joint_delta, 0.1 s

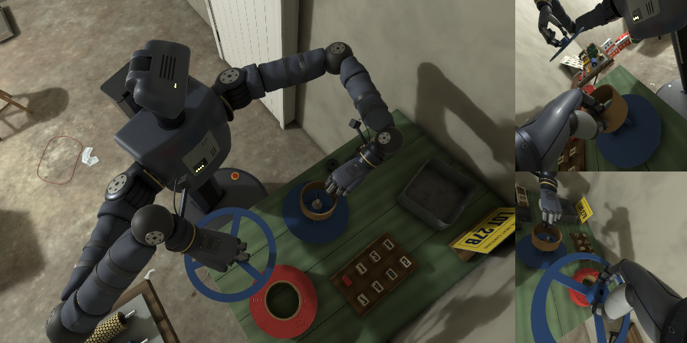R joints 115 56 -65 122 -80 94 -133, 403 -169 334, 0 0 -100, 91 41 0, 33, tips 15 21 124, 24 68 126, 5 70 125, -10 43 56, -22 42 51. L joints 102 52 -101 88 147 -76 -80, 490 175 155, -7 -23 -97, 29 92 -24, 0, tips 15 -41 124, 23 -56 125, 6 -57 125, -10 -41 59, -21 -40 54. Torso joints 622. Base. Camera 582 -183 1046, -32 27 -91, 77 63 -9

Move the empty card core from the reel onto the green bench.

R501499501499501501500485t503525493i498486496m501490496r500500500l500500500 L540499513480514468537499t502481492i498510496m500510495r500499499l500500499 B500500500
